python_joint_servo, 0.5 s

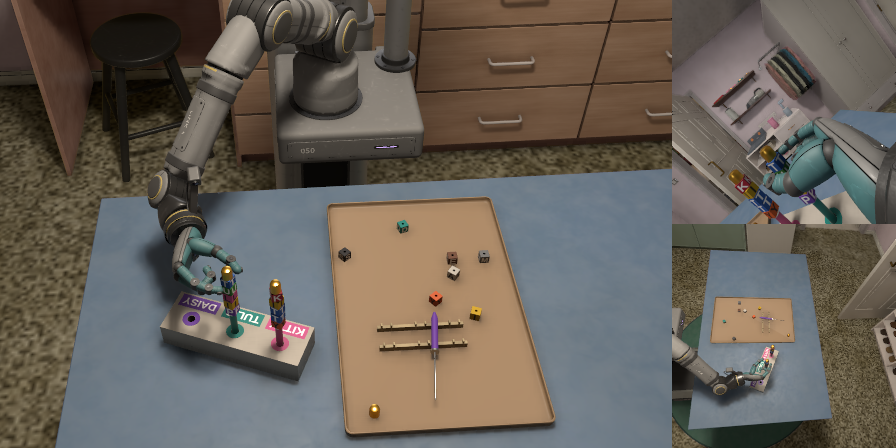R joints 31 50 -7 86 -58 -68 130, 631 -180 998, 59 81 -1, 81 -59 0, 19, tips 13 17 104, 13 62 105, 6 36 62. Torso joints 515. Base. Camera 1371 -81 1852, -70 5 -71, 8 100 0
arm.servo_j([0.533, 0.870, -0.122, 1.501, -1.017, -1.178, 2.267])
arm.gripper.move(0.019)
arm.move_thumb(0.013, 0.017, 0.104)
arm.move_index(0.013, 0.062, 0.105)
arm.move_middle(0.006, 0.036, 0.062)
torso.move(0.515)
base.move(0.000, 0.000, 0.000)

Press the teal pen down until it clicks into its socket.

arm.servo_j([0.543, 0.907, -0.129, 1.432, -1.079, -1.212, 2.318])
arm.move_thumb(0.012, 0.017, 0.104)
arm.move_index(0.013, 0.061, 0.105)
arm.move_middle(0.006, 0.036, 0.063)
